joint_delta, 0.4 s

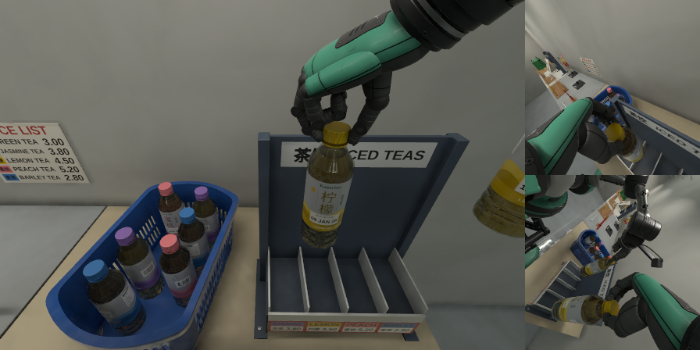R joints 99 74 -31 102 120 -107 -41, 360 -323 565, 37 -7 -93, 17 98 0, 22, tips 15 30 124, 23 64 124, 6 70 125, -10 43 56, -22 42 51. L joints 144 -4 -98 83 104 -108 144, 420 -94 466, 23 -13 -96, -49 -87 1, 25, tips 15 -26 124, 23 -66 125, 6 -65 125, -10 -43 56, -22 -42 51. Torso joints 242. Base. Head 0 28. Camera 149 -2 590, 82 0 -58, 0 -100 0

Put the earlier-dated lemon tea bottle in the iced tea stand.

R504498501501500499504485t502529488i498490497m500479490r500500500l500500500 L379411493402428469578485t503473491i498517494m499513494r500500500l500500500 B500500500
